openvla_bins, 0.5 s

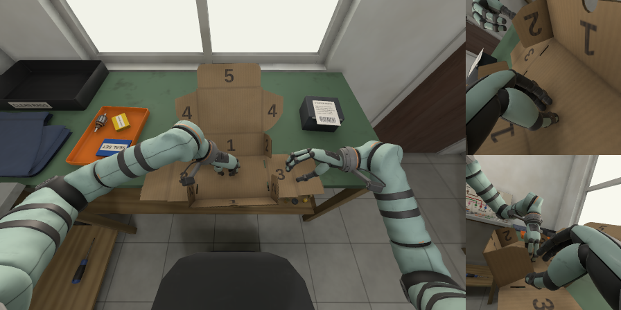R 168 50 460, -70 59 41, -70 -68 -21, 31, tips 12 18 105, 18 62 106, 4 62 105. L -20 56 537, -5 47 88, -99 7 -10, 13, tips 13 -26 105, 18 -52 105, 3 -52 105. Base. Head 0 45. Camera 1262, 0 -52 -85

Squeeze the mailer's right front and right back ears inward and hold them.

124 122 118 92 121 168 126 128 124 128 128 132 128 128 132 128 128 128 128 128 128 128 60 128 128 128 128 128 128 128 128 128 128 128 128 128 128
